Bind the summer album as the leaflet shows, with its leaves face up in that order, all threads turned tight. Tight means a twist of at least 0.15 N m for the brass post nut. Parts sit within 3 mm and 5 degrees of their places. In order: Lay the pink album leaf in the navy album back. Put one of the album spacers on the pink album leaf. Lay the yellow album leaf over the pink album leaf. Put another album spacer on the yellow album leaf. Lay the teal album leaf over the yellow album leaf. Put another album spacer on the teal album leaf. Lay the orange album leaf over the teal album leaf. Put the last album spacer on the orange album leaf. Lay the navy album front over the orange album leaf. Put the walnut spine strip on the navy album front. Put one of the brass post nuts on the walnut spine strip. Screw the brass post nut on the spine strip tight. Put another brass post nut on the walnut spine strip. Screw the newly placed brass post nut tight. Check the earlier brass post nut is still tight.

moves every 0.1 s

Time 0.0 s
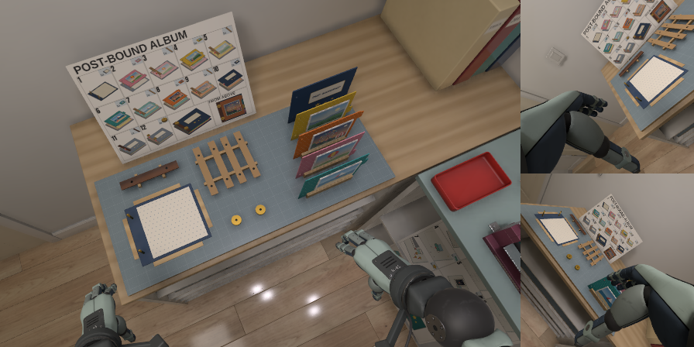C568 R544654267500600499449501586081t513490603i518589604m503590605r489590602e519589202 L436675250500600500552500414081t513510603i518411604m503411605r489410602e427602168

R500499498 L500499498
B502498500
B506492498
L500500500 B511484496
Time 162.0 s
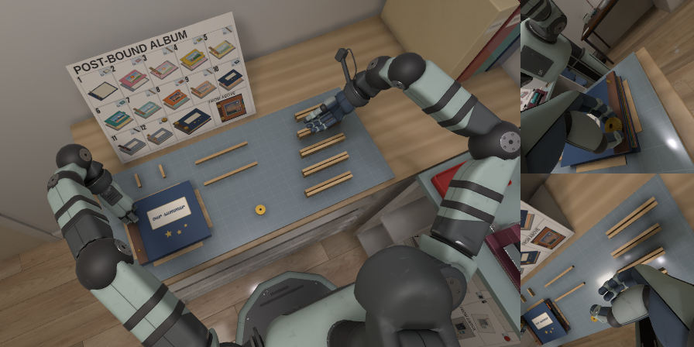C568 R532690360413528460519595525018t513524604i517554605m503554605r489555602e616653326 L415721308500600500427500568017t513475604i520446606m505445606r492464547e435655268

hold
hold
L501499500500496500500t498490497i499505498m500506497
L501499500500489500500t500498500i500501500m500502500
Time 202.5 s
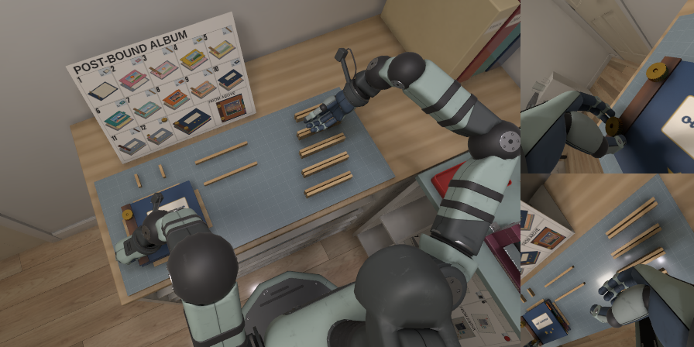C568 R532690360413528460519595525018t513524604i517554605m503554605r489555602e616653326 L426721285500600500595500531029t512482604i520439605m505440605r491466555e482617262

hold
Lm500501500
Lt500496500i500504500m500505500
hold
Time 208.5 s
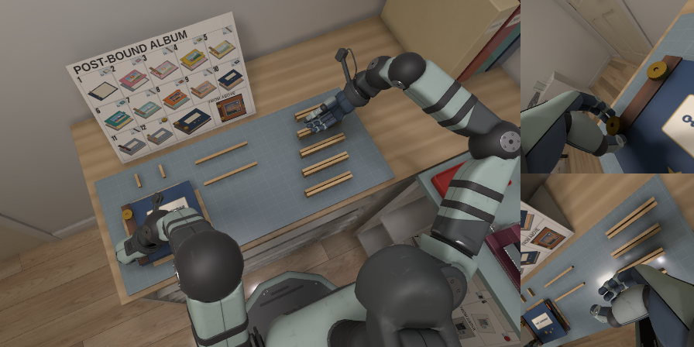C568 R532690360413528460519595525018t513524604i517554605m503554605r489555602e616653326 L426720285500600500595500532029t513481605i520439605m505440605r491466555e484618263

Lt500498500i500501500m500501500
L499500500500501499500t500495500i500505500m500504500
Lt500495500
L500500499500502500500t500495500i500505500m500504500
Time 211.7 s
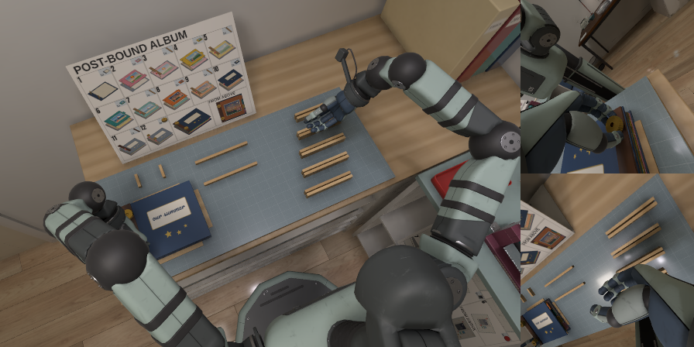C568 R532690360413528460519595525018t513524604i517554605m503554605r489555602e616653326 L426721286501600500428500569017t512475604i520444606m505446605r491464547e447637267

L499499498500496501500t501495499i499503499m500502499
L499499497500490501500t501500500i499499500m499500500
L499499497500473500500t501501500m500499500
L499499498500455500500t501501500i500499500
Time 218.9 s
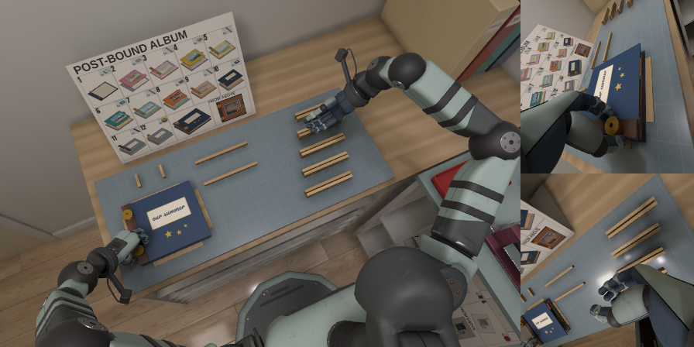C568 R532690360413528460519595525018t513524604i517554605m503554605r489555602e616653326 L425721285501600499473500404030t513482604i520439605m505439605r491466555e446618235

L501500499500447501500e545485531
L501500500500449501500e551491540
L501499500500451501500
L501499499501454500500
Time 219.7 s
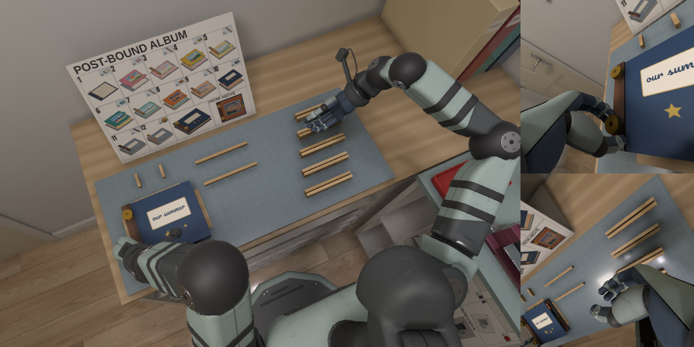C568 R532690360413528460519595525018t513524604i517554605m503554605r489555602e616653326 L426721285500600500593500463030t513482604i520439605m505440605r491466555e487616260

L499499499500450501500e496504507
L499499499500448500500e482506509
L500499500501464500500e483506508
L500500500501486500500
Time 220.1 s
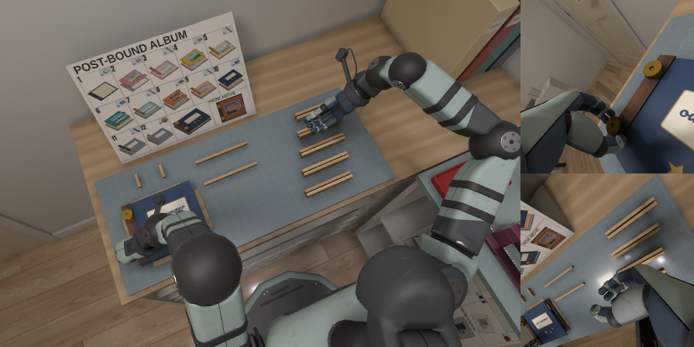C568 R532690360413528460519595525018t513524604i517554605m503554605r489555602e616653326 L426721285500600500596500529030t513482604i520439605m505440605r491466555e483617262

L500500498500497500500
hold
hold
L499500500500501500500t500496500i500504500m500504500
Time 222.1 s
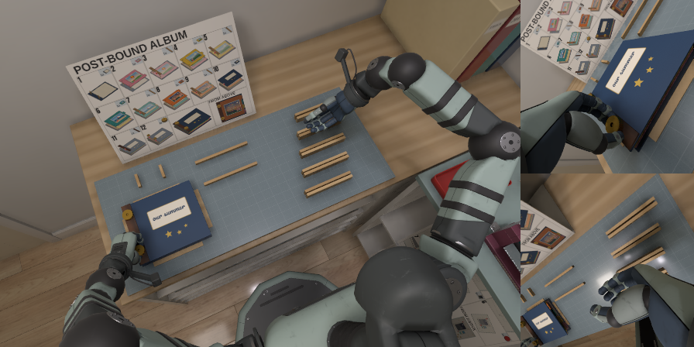C568 R532690360413528460519595525018t513524604i517554605m503554605r489555602e616653326 L426721285500600500519500402018t513476604i520444605m505446605r491466550e453615238

L501499500501555500500t501489497i499507498m500505499r500499498
L500499499501555500500t501487496i499508498m500505498r500499498
L500499499500554500500t501486496m500506498
L501499499500554500500
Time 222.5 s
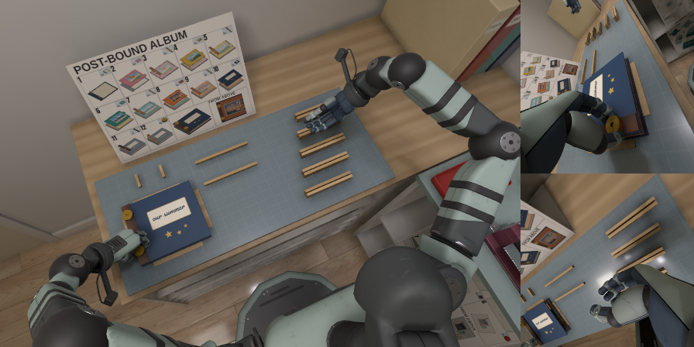C568 R531690360413528460519595525018t513524604i517554605m503554605r489555602e616653326 L425721285500600500432500427017t513475604i520444605m505447605r491464547e442623240

L501499499500554500500
L501499499499554500500i499509497
L501499499499554500500t500489497m500505498
L500499498500553500500t500491497i499508498
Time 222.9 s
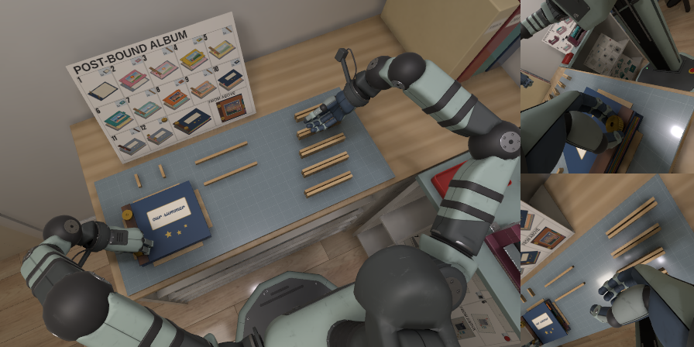C568 R532690360413528460519595525018t513524604i517554605m503554605r489555602e616653326 L426721286500600500400500501017t513475604i520444605m505446605r491464547e438633253

L500499498500553500500t500489497
L500499499500553500500t501488496i499510497m500507497
L500499499499537500500
L500499498499515500500
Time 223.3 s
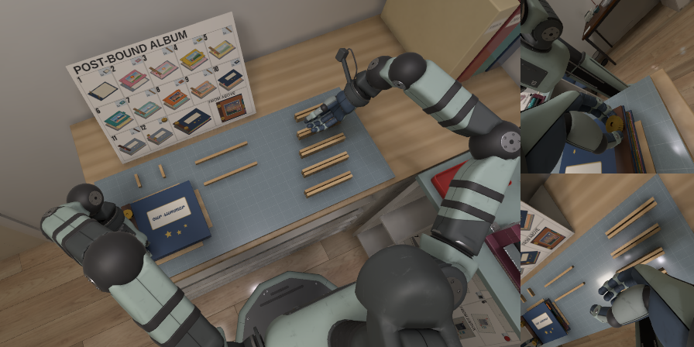C568 R532690360413528460519595525018t513524604i517554605m503554605r489555602e616653326 L426721286500600500426500567017t512475604i520444605m506446605r491464547e447638267

Lt502487496
hold
Lt502488497i498508498m499506498
L499499498500496501500t501495499i499504499m500503499
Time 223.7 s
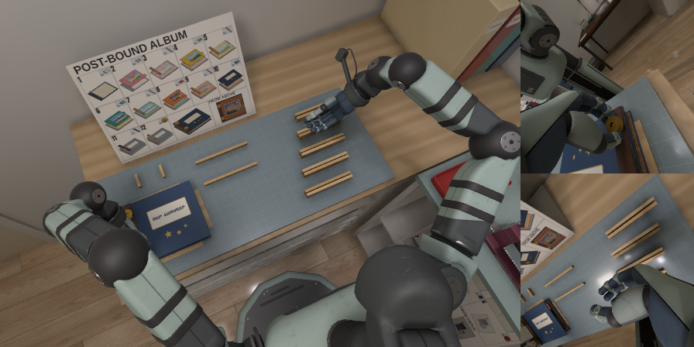C568 R532690360413528460519595525018t513524604i517554605m503554605r489555602e616653326 L426721286501600500429501570017t512475604i520444605m505446605r491464547e447638268

L499499498500492501500t500501500i501500500m501500500
L499499498500476501500i501500500m501499500
L499499498500457501500i500499500
L499499497501447500500t501501500m499500500
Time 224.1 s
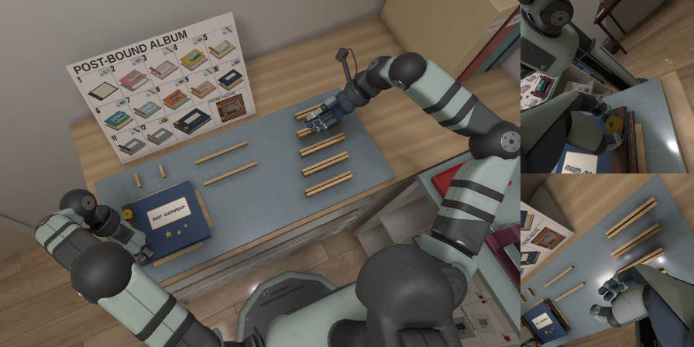C568 R532690360413528460519595525018t513524604i517554605m503554605r489555602e616653326 L425721286499600500409500541021t511477604i521443605m506443606r491464547e441636260

L500499498501445500500t501502500i499498500m499500499
L501499499500446500500t500503500i500496500m499499499
L501499499500446500500e500481467
L501500499500446500500i500499500
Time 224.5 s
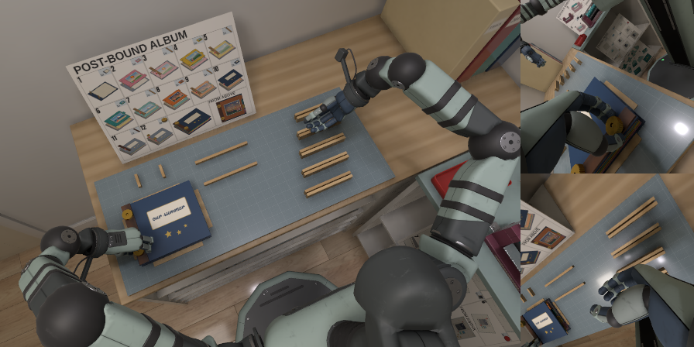C568 R531690360413528460519595525018t513524604i517554605m503554605r489555602e616653326 L425721286500600500409500459026t512479604i521440605m505442605r491464547e439628245

L501499498500446500500t500501500m500498500r500501503
L501499498500446501500t500502500r500501504
L501499499500447501500r500500505
L501499499500447501500r500501505e527481499
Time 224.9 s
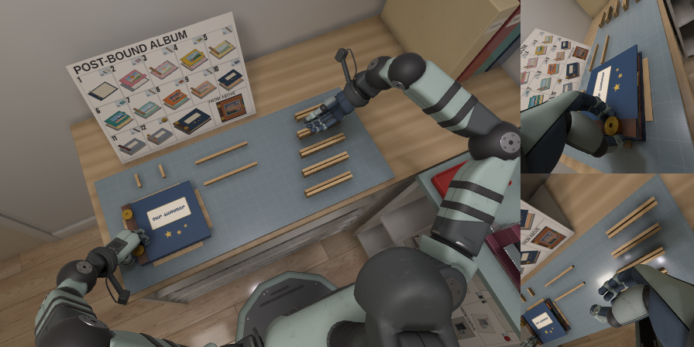C568 R532689360413528460519595525018t513524604i517554605m503554605r489555602e616653326 L426721285500600500469500405028t512481604i520440605m505440605r491465551e446619236

L501500499500446501500r500501504e537484518
L501500500500448501500r500501503
L501500500500451501500
L501499499500453500500e556499541
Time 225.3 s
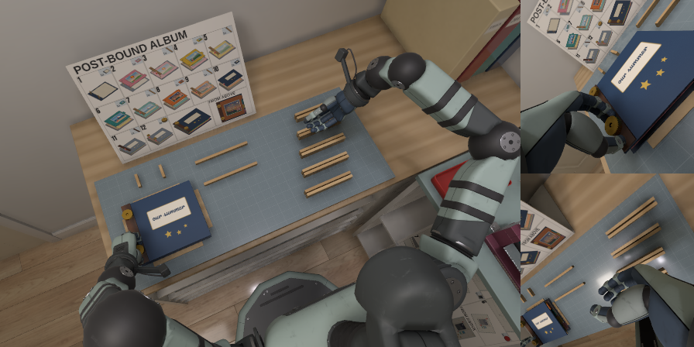C568 R532690360413528460519595525018t513524604i517554605m503554605r489555602e615653326 L426721285500600499546499411029t512481604i520440605m505440605r491466555e464613246

L501499499501455500500
L500500499501456501500e550509530
L500500499500455500500e532507515
L499499499500453500500e516505509
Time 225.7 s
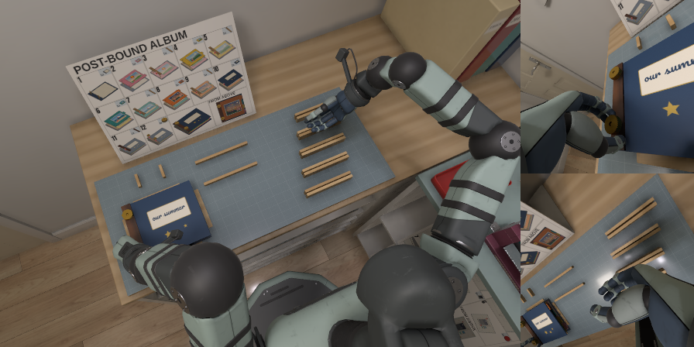C568 R532690360413528460519595525018t513524604i517554605m503554605r489555602e616653326 L427721285501600499592499460029t512481604i520440605m505440605r491466555e485615259

L498499499500451501500i499499500e498505508
L499499500500448501500e489508511
L500499500501460501500e489508511
L500500499501482501500
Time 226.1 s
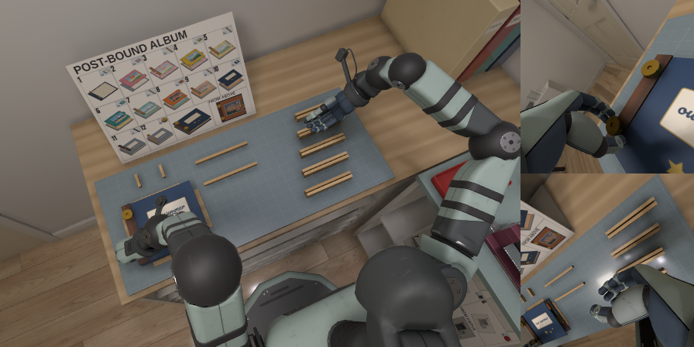C568 R532690360413528460519595525018t513524604i517554605m503554605r489555602e616653326 L426721285500600500596500528029t512481604i520439605m505440605r491466555e483617262

L500500498500496500500
hold
Lt501501500
Lt501497500i500504500m500503500
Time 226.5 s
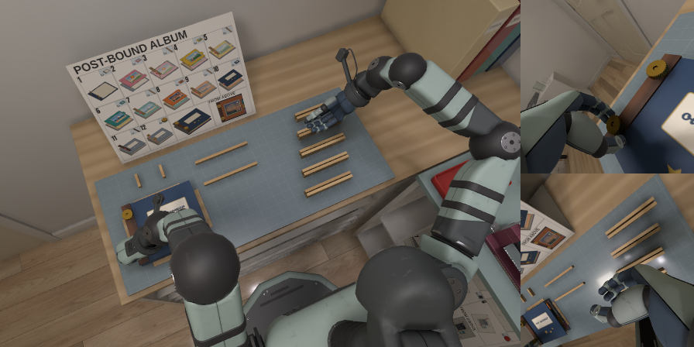C568 R532690360413528460519595525018t513524604i517554605m503554605r489555602e616653326 L427721285500600500595500531029t512481604i519439605m505440605r491466555e483618263

Li500505500m500504500
L499500499i500505500m500504500
L499500499500501500500t500497501i500501500m500505500
L500500499500503500500t500497501
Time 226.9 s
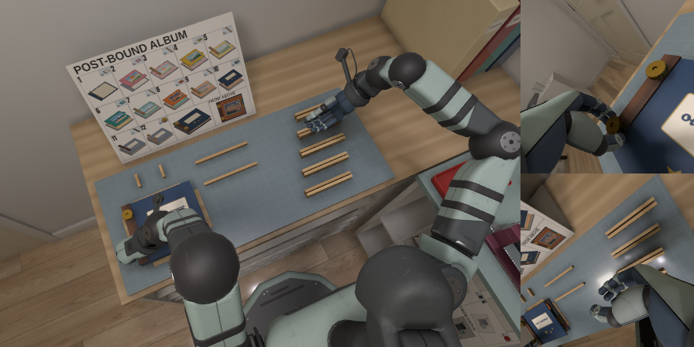C568 R532690360413528460519595525018t513524604i517554605m503554605r489555602e616653326 L426721285500600500595500531023t513479604i520443606m505444605r491466555e483618263

L500500499500506500500
L500500498500520499500t500496499i500504499
L499500498500539499500t501490497i500507498m500505498r500500498
L499500498501548499500t501487496i499509498m500507497
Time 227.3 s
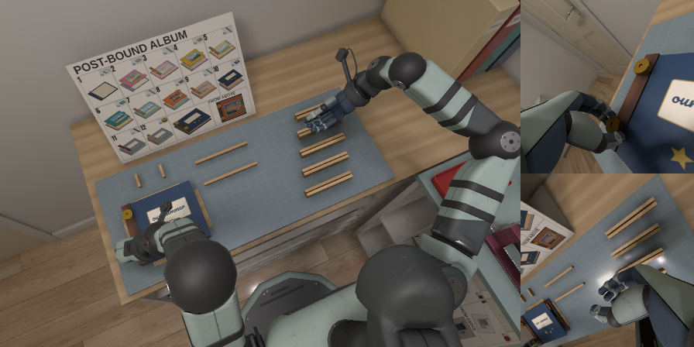C568 R532690360413528460519595525018t513524604i517554605m503554605r489555602e616653326 L426721285500600499600500498019t513476604i520444605m505446605r491466555e481615258

L500500499501548500500t500491497i499507499m500505498r500500498
L500500499500546500500t500490497i499508498m500505498r500500498
L500500499500544500500t500488497r500500498e456497459
L500500499500544499500t500492497i499507498m500504498r500500498e466502470
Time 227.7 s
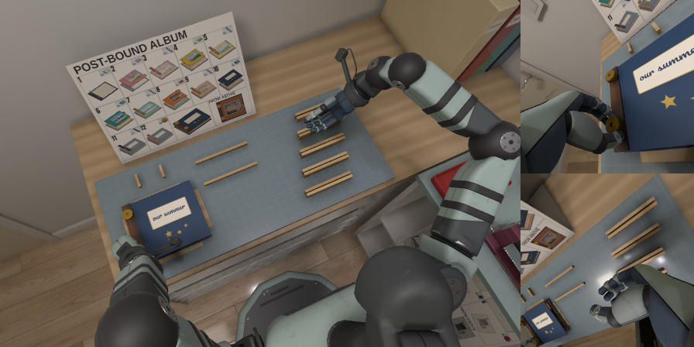C568 R531690360413528460519595525018t513524604i517554605m503554605r489555602e616653326 L426721285500600500575500434017t513476604i520444605m505446605r491466552e464611241

L501500499500546499500t501491497r500500498e474506483
L501499500500548500500t501490497i499507498m500505498r500500498e478509497
L501499500501551500500t501487496i499508498m500506498r500499498e478513509
L501499500501553500500i499509498r500499498
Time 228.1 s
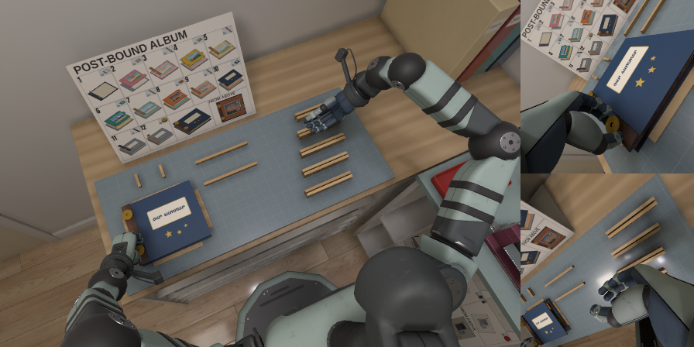C568 R532690360413528460519595525018t513524604i517554605m503554605r489555602e616653326 L425721285500600500513500401018t513476604i520445605m505447604r491466550e454615238

L501499500501555500500t501485496i499510498m499507498r500499498
L500499499501555500500r500499498
L500498499500554500500
L501499500500554500500
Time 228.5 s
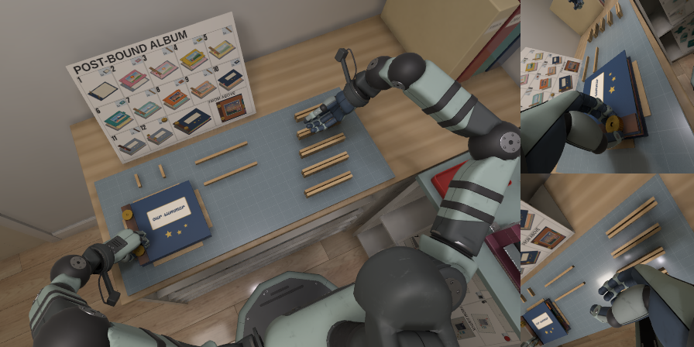C568 R532690360413528460519595525018t513524604i517554605m503554605r489555602e616653326 L425721285500600500435500424017t513475604i520444606m504447605r491464547e442623240

L501499499500554500500
L501499499500554500500
L501499499499554500500t501487496
L500499499499554500500t501488496i499509497m501505497
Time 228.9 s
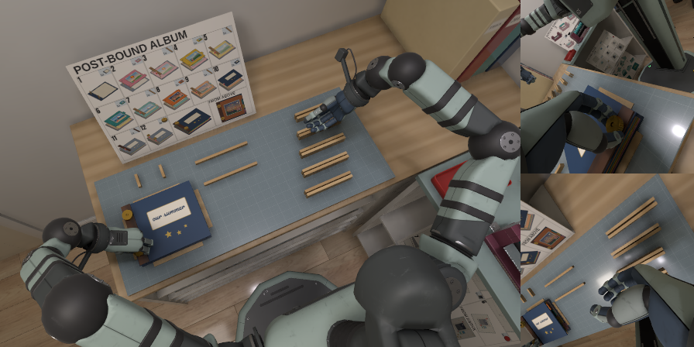C568 R532690360413528460519595525018t513524604i517554605m503554605r489555602e616653326 L426721286500600500400500497017t513475604i520444606m504447605r491464547e438633252

L500499498500553500500
L500499498500553500500t501489497m500506498
L500499498500541500500t501487496i498510497m500507497
L500499498499519500500t502487496i498511497m500508497
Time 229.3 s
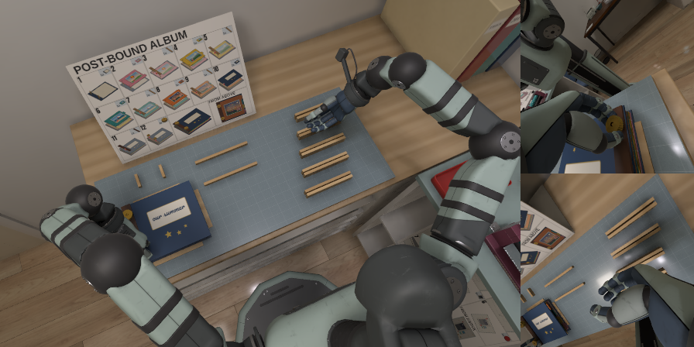C568 R532690360413528460519595525018t513524604i517554605m503554605r489555602e616653326 L426721286501600500425500566017t512475604i520444606m505446605r491464547e446638267

L499499498t502486496
L499499498500500501500
hold
hold
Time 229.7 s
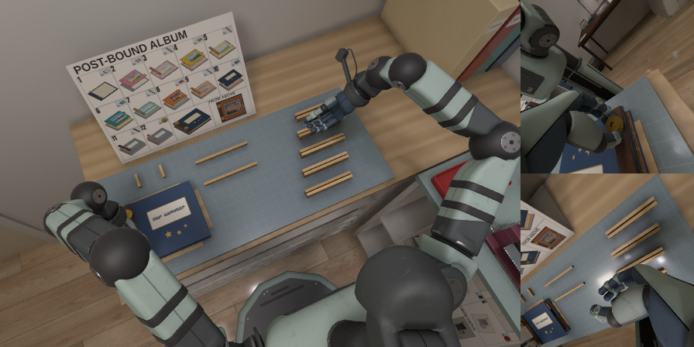C568 R532690360413528460519595525018t513524604i517554605m503554605r489555602e616653326 L426721286500600500429501570017t512475604i520444606m505446605r491464547e448638269

L498499498500495500500t501493498i499505499m500504499
L498499498500488500500t499500500i499500500m499500500
L499499498501470501500t500501500i500499500m500499500
L499499497501453501500
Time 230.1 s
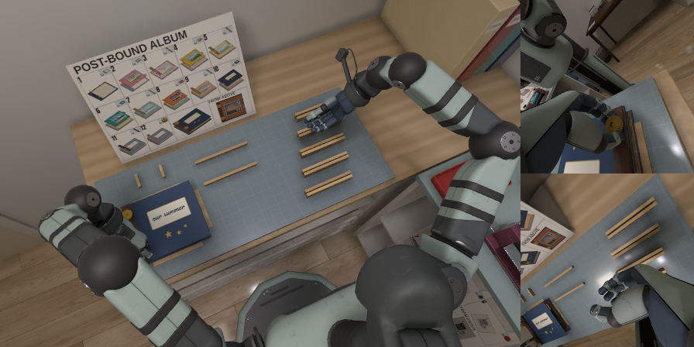C568 R532690360413528460519595525018t513524604i517554605m503554605r489555602e616653326 L426721286500600500415500553020t511476604i520443606m505444606r491464547e443637263

L500499498500446500500t501501500i500499500m500500499
L500499498500445500500t501501500m500500499
L500499499500445500500t501505500i500495500m500497499
L501499499500446500500i500496499r500501504e502479468
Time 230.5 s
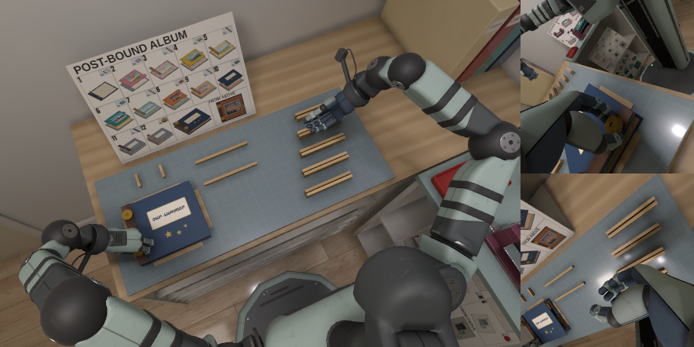C568 R531690360413528460519595525018t513524604i517554605m503554605r489555602e616653326 L425721285500600500404500473024t512478604i520441606m505442605r491464547e438630248

L501499498500447500500i500498499m500497500r500502505
L501499498500446501500r500502506
L501499499500446501500i500501500r500501505
L501500499500447500500
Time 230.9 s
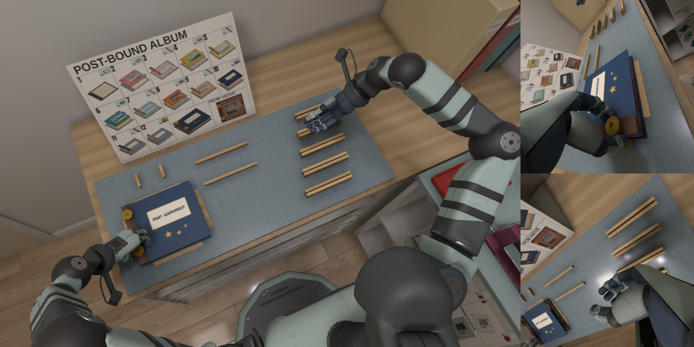C568 R532690360413528460519595525018t513524604i517554605m503554605r489555602e616653326 L425721285500600500455500410030t513482604i520439605m505440605r491466553e444620237

L501500499500447500500e531483506
L501499499500447501500e541484523
L501499500500449501500
L501500500500452501500
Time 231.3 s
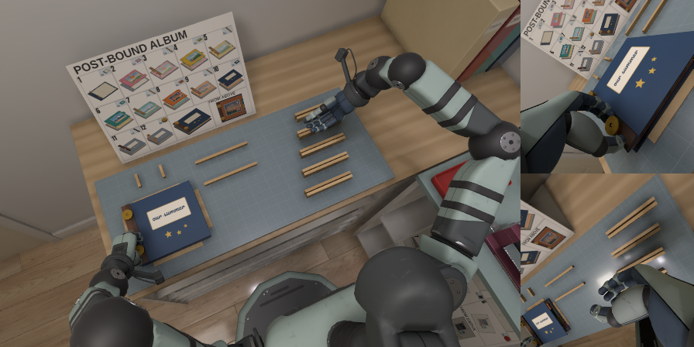C568 R532690360413528460519595525018t513524604i517554605m503554605r489555602e616653326 L426721285500600500534500406030t513482604i520439605m505440605r491466555e460613243

L501500499500454500500
L500500499500455500500e559507538
L500500499500462501500e544508525
L500499499501479501500
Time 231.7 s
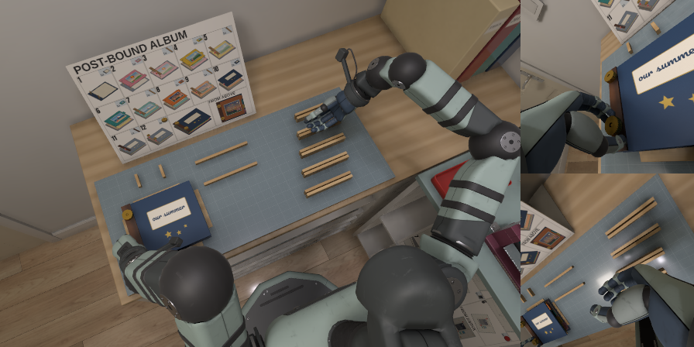C568 R532690360413528460519595525018t513524604i517554605m503554605r489555602e616653326 L426721285500600499584500445029t513482604i520440605m505440605r491466555e483615258

L499499499501493500500
hold
hold
hold
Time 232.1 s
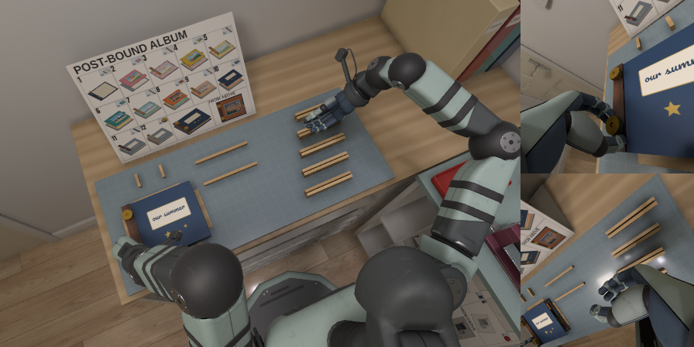C568 R532690360413528460519595525018t513524604i517554605m503554605r489555602e616653326 L426721285500600500587500450029t513482604i520440605m505440605r491466555e484615259

hold
L501500499
hold
L500500499
hold
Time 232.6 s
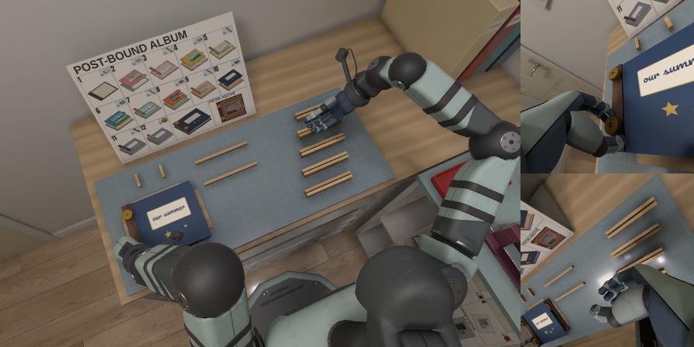C568 R532690360413528460519595525018t513524604i517554605m503554605r489555602e616653326 L426721285500600500587500450029t513482604i520440605m505440605r491466555e485615259

hold
Li500501500
Lt500496500i500504500m500504500
L499500499500501500500i500505500
Lt500496500i500505500m500504500
L500500498500504500500t500496500i500505500m500505500
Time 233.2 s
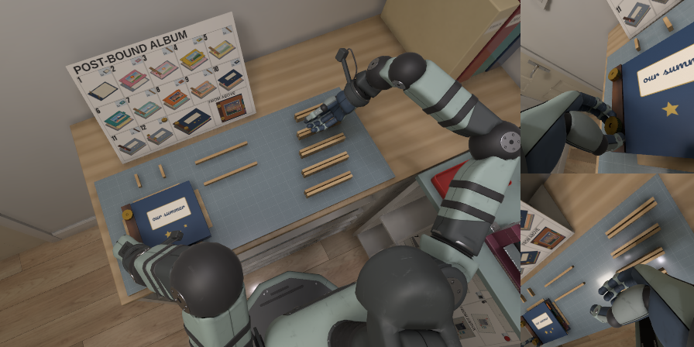C568 R532690360413528460519595525018t513524604i517554605m503554605r489555602e616653326 L426721285500600500586500449022t513478604i520443605m505443605r491466555e484615259

L500500498500509499500t500496500i500501500
L500500499500522499500t499500500i499502500m500501500
L500500499500536499500t500492498i499505498m500503498r500500499e459496480
L500501499501544499500t501485495i499510497m500506497r500500497e459504489
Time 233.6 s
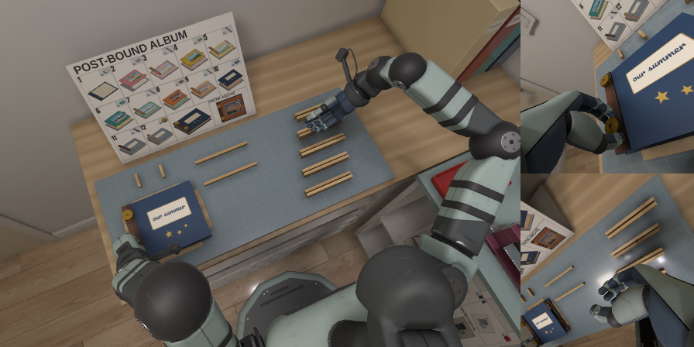C568 R532690360413528460519595525018t513524604i517554605m503554605r489555602e616653326 L426721285501600500566499424020t513477604i520444606m505444605r491466555e473613251

L500500499501549500500t502481493i499511496m500509496e455508487
L500499500500552500500t502481494i498511497
L499499500500554500500t502481494i498512497m500509497r500500498
L500499499501555500500r500500498
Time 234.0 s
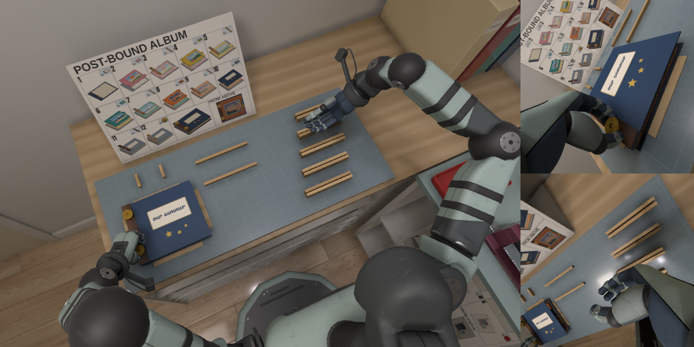C568 R531690360413528460519595525018t513524604i517554605m503554605r489555602e616653326 L426721285500600499494499400018t513476604i520445605m505446604r491466552e454617244

L500499499501555500500t502480493r500500498
L500499500500554500500
L500499500500554500500t502481493r500499498
L501499499500554500500
